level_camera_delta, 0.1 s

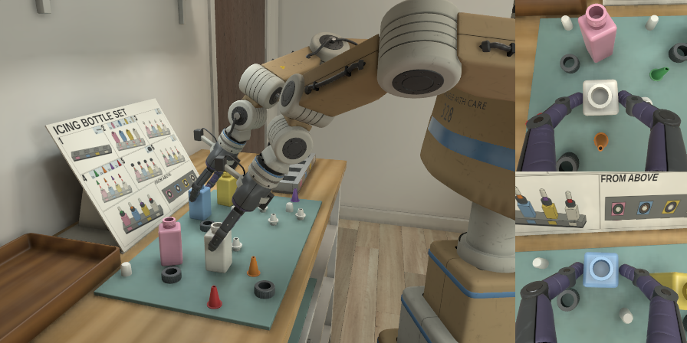R -140 351 933, -50 84 21, 38 0 93, 44, tips 0 -29 146, 0 31 146. L -72 352 696, -53 84 14, 26 0 97, 41, tips 0 28 146, 0 -29 147. Base. Camera 425, 0 30 95, 100 0 0

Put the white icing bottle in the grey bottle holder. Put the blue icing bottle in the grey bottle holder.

R500501500500500500492t500503500i500495500 L500501500500500500484t500496499i500505499
